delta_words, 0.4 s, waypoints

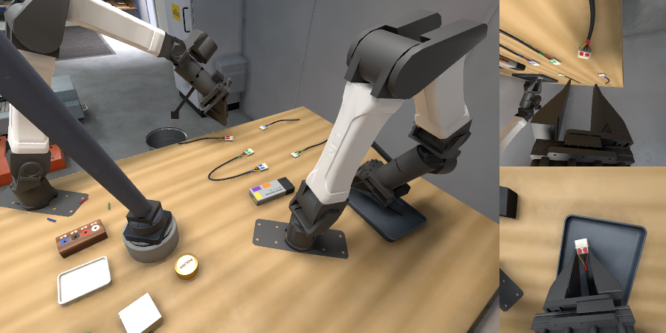R 279 442 484, -34 89 31, 65 -1 76, 20. L -57 392 683, 73 69 1, 0 -2 100, 40. Camera 464, 4 64 76, 100 -6 0

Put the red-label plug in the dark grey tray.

R left 1 down 4 close 10 L left 38 up 34 away 3 ccw 1 tipleft 6 close 1
